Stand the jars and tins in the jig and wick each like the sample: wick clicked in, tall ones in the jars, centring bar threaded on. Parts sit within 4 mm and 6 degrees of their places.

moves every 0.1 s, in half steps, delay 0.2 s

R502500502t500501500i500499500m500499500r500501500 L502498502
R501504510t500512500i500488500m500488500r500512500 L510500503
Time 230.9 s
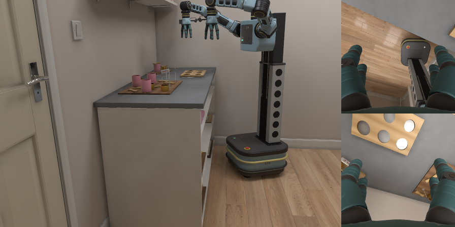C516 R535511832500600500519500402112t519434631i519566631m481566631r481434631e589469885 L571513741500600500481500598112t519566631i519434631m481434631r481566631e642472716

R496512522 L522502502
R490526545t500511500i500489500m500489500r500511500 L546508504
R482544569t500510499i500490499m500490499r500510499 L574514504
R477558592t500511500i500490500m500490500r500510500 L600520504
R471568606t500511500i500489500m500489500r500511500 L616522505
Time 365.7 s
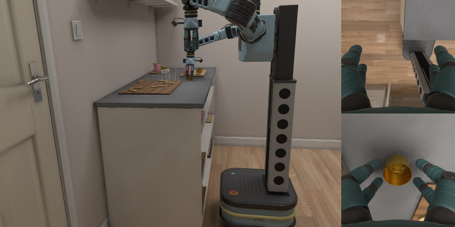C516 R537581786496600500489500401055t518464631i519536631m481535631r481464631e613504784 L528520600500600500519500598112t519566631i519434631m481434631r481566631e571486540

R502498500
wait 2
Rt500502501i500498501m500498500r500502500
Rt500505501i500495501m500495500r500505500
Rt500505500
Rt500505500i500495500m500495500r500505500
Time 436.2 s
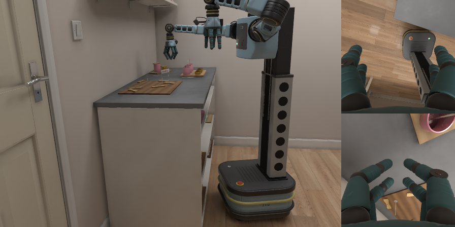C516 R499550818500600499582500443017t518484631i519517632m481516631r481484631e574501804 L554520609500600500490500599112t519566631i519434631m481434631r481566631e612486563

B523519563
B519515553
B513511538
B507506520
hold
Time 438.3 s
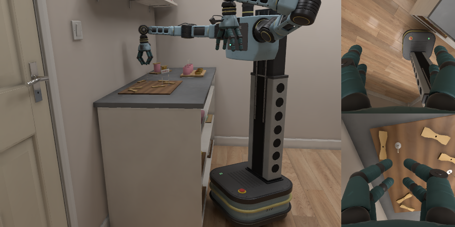C516 R459553765500600500594500467017t518484631i519517632m481516631r481484631e535502771 L567520577500600500464500593112t519566631i519434631m481434631r481566631e634486548

R502570500
R502550500
R502526500
hold
hold
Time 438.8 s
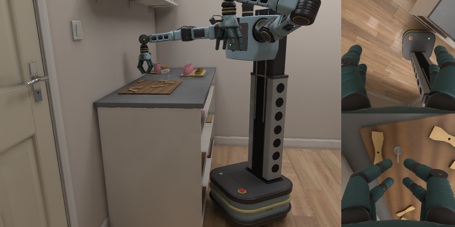C516 R458568764500600500594499467017t518484631i519517632m481516631r481484631e535507771 L566520577500600500464500593112t519566631i519434631m481434631r481566631e634486548

hold
Rt500506500i500494500m500495500r500505500
hold
Rt500506500i500494500m500495500r500505500
Rt500506500i500494500m500495500r500505500
Rt500506500i500494500m500495500r500505500
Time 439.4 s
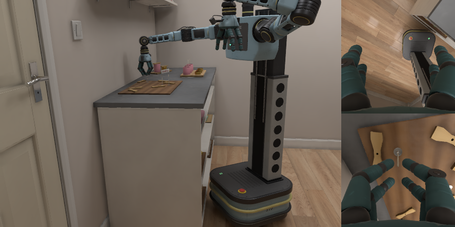C516 R458570764500600500594500467012t518486631i519514632m481514631r481486631e535507771 L567520577500600500464500593112t519566631i519434631m481434631r481566631e634486548

Rt500505500i500494500m500495500r500505500
Rt500501499i500499499m500495500r500505500
R502484500t500502499i500496498m500499499r500501499
R502466500m500500499
R502432500
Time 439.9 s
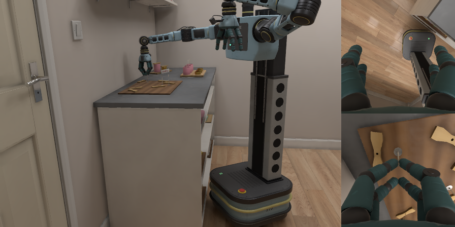C516 R458570764500600500594500467000t518493632i519509633m481507631r481493631e535507771 L567520577500600500464500593112t519566631i519434631m481434631r481566631e634486548

R504402500
R506380502
R511372507500498500500
R524382522500496500500
R539402539500494500500
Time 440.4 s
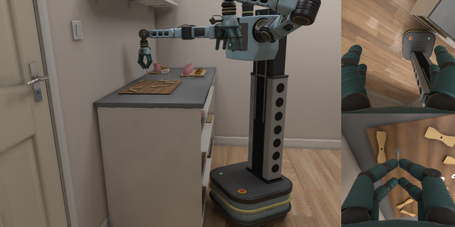C516 R459556765500600500594500467000t518493632i519508632m481508631r481493631e535504772 L566520577500600500464500593112t519566631i519434631m481434631r481566631e634486548

R557432563500490498500
R568458576500488498500
R563480569500488498500
R548492552
R530496530
